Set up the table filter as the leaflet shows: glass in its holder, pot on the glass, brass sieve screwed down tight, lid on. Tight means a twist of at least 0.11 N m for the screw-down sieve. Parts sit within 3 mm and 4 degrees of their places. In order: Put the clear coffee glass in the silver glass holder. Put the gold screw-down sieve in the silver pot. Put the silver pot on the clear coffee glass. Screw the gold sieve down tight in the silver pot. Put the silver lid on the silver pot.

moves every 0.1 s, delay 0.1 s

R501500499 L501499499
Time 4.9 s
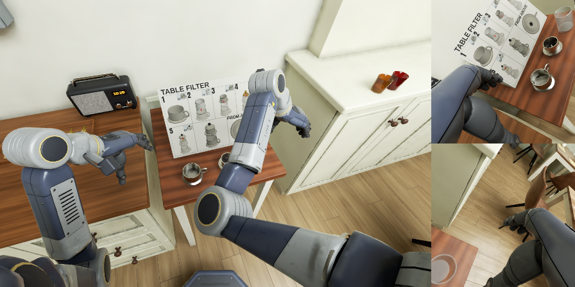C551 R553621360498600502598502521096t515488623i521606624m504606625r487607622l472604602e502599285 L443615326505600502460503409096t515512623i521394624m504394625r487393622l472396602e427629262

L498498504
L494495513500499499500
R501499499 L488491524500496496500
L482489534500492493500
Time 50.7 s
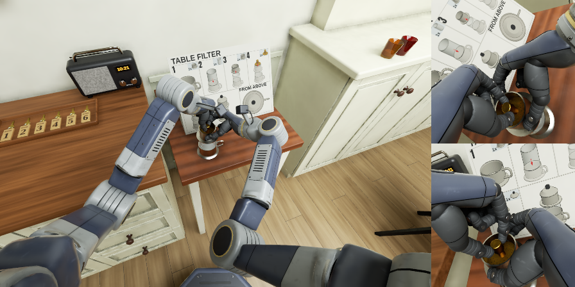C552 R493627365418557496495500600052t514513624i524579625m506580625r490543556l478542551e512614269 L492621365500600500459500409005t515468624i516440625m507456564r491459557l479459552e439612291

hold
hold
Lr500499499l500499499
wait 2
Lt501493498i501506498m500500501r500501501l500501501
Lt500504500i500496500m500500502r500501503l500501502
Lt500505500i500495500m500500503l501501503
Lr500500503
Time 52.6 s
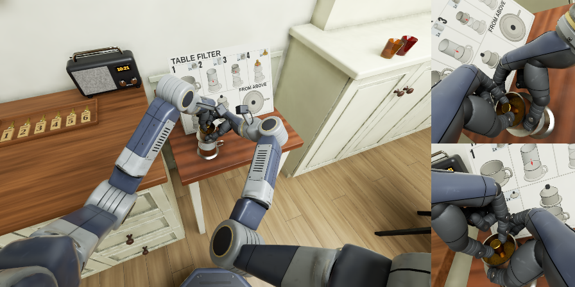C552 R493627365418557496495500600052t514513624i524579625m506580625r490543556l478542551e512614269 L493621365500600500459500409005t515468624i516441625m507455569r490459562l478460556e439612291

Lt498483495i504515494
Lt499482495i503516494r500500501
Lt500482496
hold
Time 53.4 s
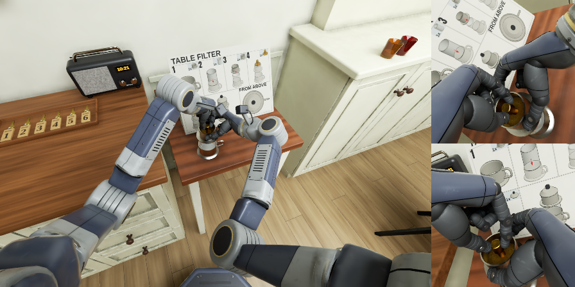C552 R493627365418557496495500600052t514513624i524579625m506580625r490543556l478542551e512614269 L492621365500600500459500409000t505464625i525444626m507455569r490459563l478460556e439612292

Lt500504500i500496500
Lt507507500i494493500
Lt513507500i489493500
Lt513505500i489495500
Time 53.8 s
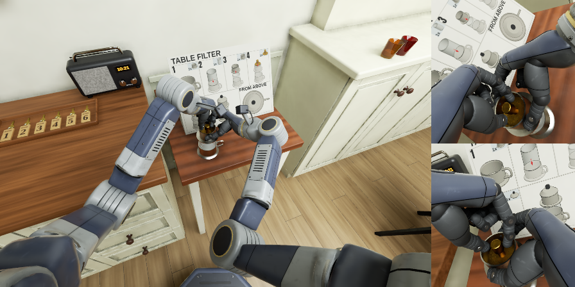C552 R493627365418557496495500600052t514513624i524579625m506580625r490543556l478542551e512614269 L492621365500600500459500409005t504467624i526440625m507455569r490459563l478460556e439612291

Lt508499499i493502499
Lt503490498i498510498
Lt501484496i501517496
Lt498484496i503516496
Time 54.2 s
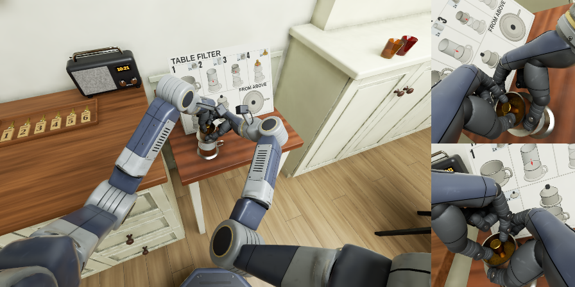C552 R493627365418557496495500600052t514513624i524579625m506580625r490543556l478542551e512614269 L492621365500600500459500409007t516469624i516439625m507455569r490459563l478460556e439612291

hold
Lt498485496i503515495
hold
Lt499483495i503515494
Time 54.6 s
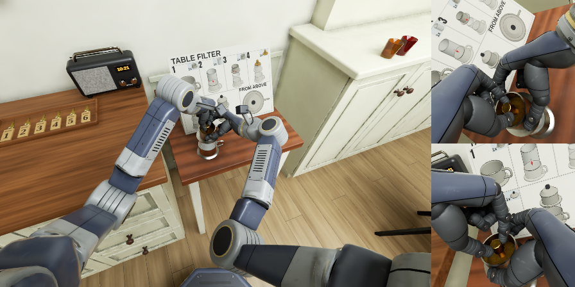C552 R493627365418557496495500600052t514513624i524579625m506580625r490543556l478542551e512614269 L492621365500600500459500409005t514468624i517441625m507455569r490459563l478460556e439612291

Li503516494
Lt500482496i503516495
Li501516495
Lt502482497
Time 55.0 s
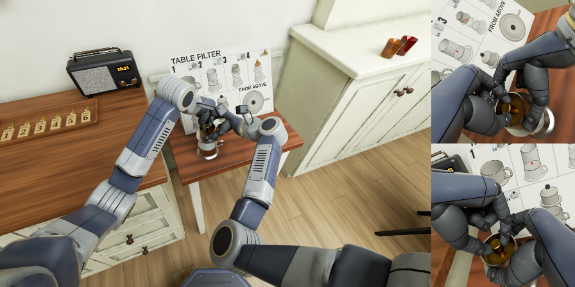C552 R493627365418557496495500600052t514513624i524579625m506580625r490543556l478542551e512614269 L492621365500600500459500409003t510466624i521442625m507455569r490459563l478460556e439612291

Lt496497500i503503500
Lt495499499i504500499
Lt495501499i505499499
Rt503538490 Lt498503499i502497499
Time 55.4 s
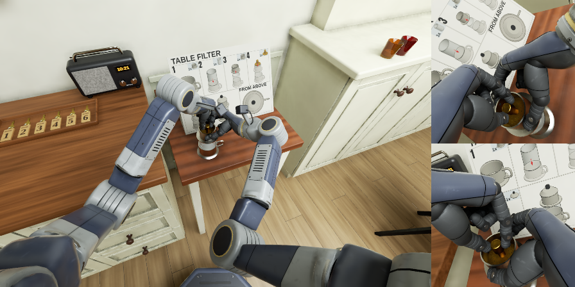C552 R493627365418557496495500600052t514513624i524579625m506580625r490543556l478542551e512614269 L492621365500600500459500409000t504464625i526444626m507455569r490459563l478460556e439612292

Lt503506500i496494500
Lt510507500i490493500
Lt513506500i487495500
Lt510501500i491499500
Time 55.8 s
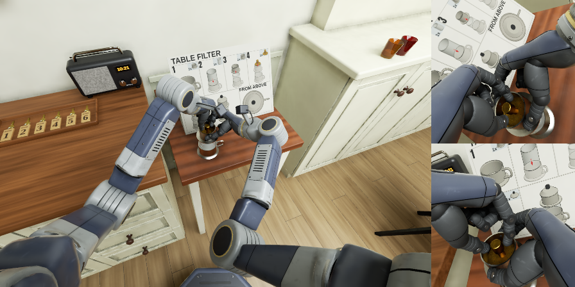C552 R493627365418557496495500600052t514513624i524579625m506580625r490543556l478542551e512614269 L492621365500600500459500409007t506469624i524438625m507455569r490459563l478460556e439612291

Lt506494499i497507499
Lt502486497i501514497
Lt501483496i502517496
Lt498485496
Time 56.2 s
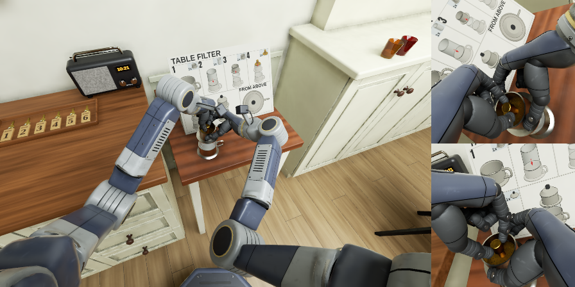C552 R493627365418557496495500600052t514513624i524579625m506580625r490543556l478542551e512614269 L492621365500600500459500409006t516468624i516440625m507455569r490459563l478460556e439612291

Li503515495
Lt498485495
Lt498484495i504515494
Lt499483495i504515494
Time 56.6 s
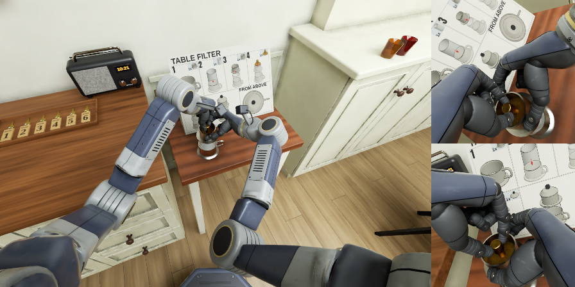C552 R493627365418557496495500600052t515513624i524579625m506580625r490543556l478542551e512614269 L492621365500600500459500409005t514468624i517441626m507455569r490459563l478460556e439612291

Lt499482496i503516494
hold
Lt502482497i500516495
hold
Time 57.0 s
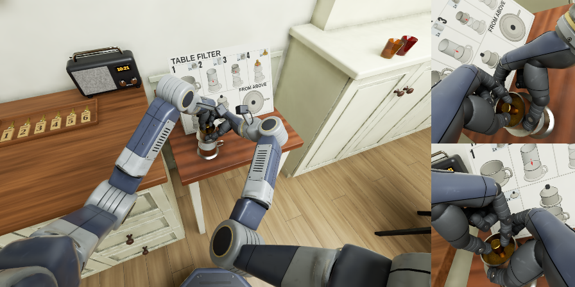C552 R493627365418557496495500600052t515513624i524579625m506580625r490543556l478542551e512614269 L492621365500600500459500409001t508465624i522442625m507455569r490459563l478460556e439612291

Lt496498500i504502500
Lt495501499i504498499
Lt496503500
Lt501505500i499495500
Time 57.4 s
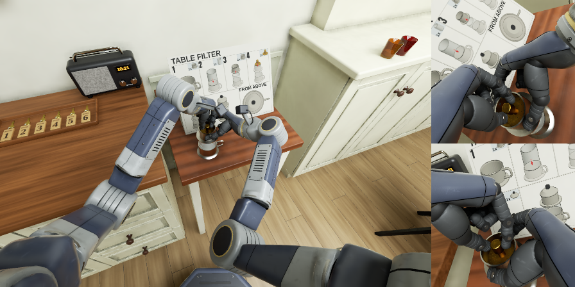C552 R493627365418557496495500600052t515513624i524579625m506580625r490543556l478542551e512614269 L492621365500600500459500409000t503464624i528444625m507455569r490459563l478460556e439612291

Lt508507500i493493500
Lt513507500i488494501
Lt512503500i489497500
Lt507497499i494503499
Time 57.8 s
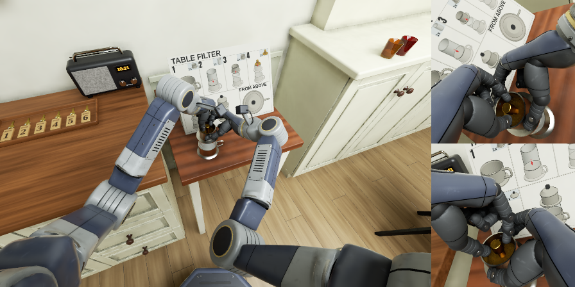C552 R493627365418557496495500600052t515513624i524579625m506580625r490543556l478542551e512614269 L492621365500600500459500409010t512471624i519436626m507455569r490459563l478460556e439612291

Lt503489497i499512497
Lt501484496i502516496
Lt498485496i503515496
Li503515495
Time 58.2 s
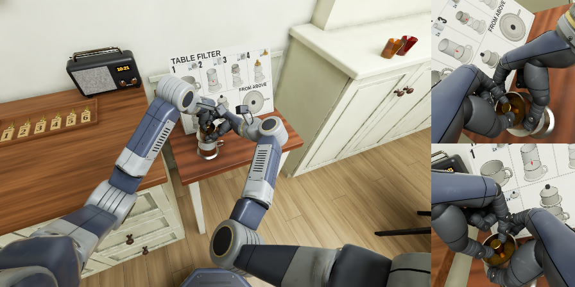C552 R493627365418557496495500600052t515513624i524579625m506580625r490543556l478542551e512614269 L492621365500600500459500409005t516468624i516441625m507455569r490459563l478460556e439612291

Lt498485496
Lt498484496
Lt498483495i503515494
L500500499i504516495
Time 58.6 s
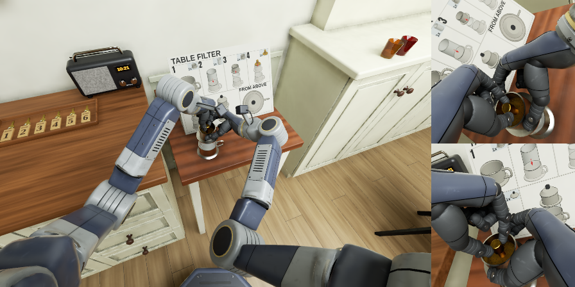C552 R493627365418557496495500600052t515513624i524579625m506580625r490543556l478542551e512614269 L492621365500600500459500409005t513467624i517441625m507455569r490459563l478460556e439612291

Lt499482496
Li500516495
Lt503483497i498516495
Lt497498500i502502500
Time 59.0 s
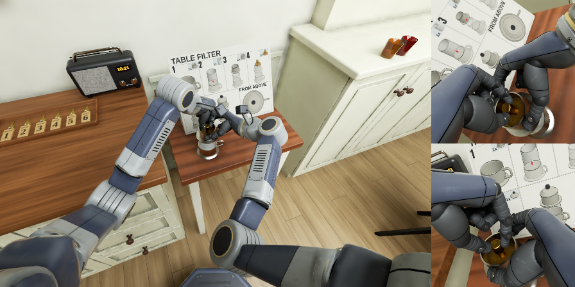C552 R493627365418557496495500600052t515513624i524579625m506580625r490543556l478542551e512614269 L493621365500600500459500409000t507464624i523443626m507455569r490459563l478460556e439612291

Lt495500499i505500499
Lt495501499i505498499
Lt499503499i501496499
Lt505506500i495494500
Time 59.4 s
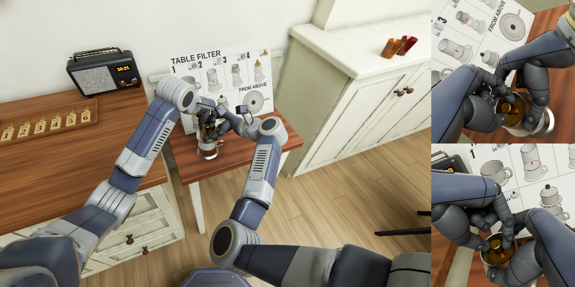C552 R493627365418557496495500600052t515513624i524579625m506580625r490543556l478542551e512614269 L492621365500600500459500409000t502464624i529443625m507455569r490459563l478460556e439612291

Lt511507500i489493500
Lt513506500i488495500
Lt509500500i492500500
Lt505492499i498509499
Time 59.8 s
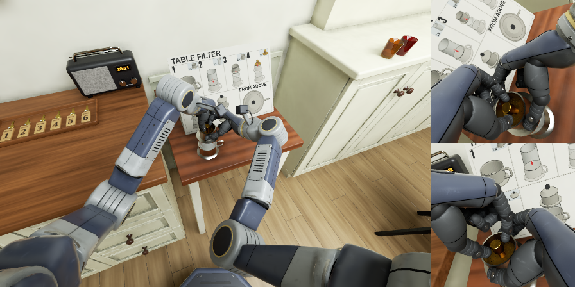C552 R493627365418557496495500600052t515513624i524579625m506580625r490543556l478542551e512614269 L492621365500600500459500409011t513471624i517436625m507455569r490459563l478460556e439612291

Lt502485497i502516497
Lt501484496i502516496
Lt498485496i502515495
hold
Lt498485495i504515494
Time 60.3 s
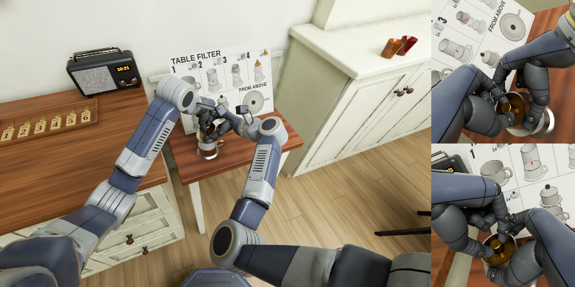C552 R493627365418557496495500600052t515513624i524579625m506580625r490543556l478542551e512614269 L492621365500600500459500409005t515468624i516441625m507455569r490459563l478460556e439612291

Lt498484495
Lt498483495i504516494
Lt500482496
Li501516495
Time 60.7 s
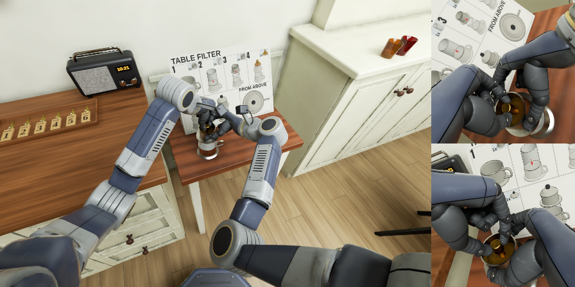C552 R493627365418557496495500600052t515513624i524579625m506580625r490543556l478542551e512614269 L492621365500600500459500409004t511467624i520441625m507455569r490459563l478460556e439612291

Lt503483497
Lt504483496i499516494
Lt495499500i504501500
Lt494501499i505499499
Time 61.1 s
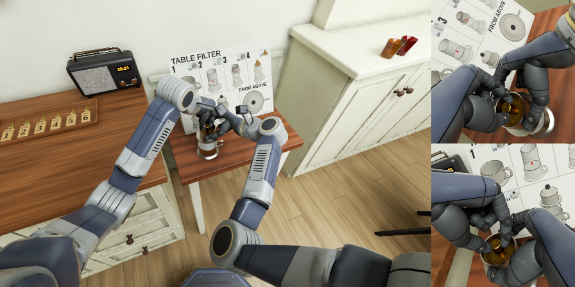C552 R493627365418557496495500600052t515513624i524579625m506580625r490543556l478542551e512614269 L492621365500600500459500409000t507464624i524443626m507455569r490459563l478460556e439612291

Lt496503500i503497500
Lt502506500i498495500
Lt509507500i492493500
Lt513506500i488494500
